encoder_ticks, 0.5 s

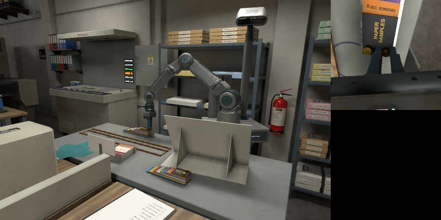R joints 129 48 21 96 -25 41 -160, -158 -499 67, -1 0 -100, -91 41 1, 14. Torso joints 614. Base. Camera 1346 -495 539, -97 7 -23, 7 100 1
3510,2592,2290,3142,1764,2512,227,14,614,0,0,2048

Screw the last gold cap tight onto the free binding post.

3390,2570,2119,3143,1962,2481,785,0,614,0,0,2048
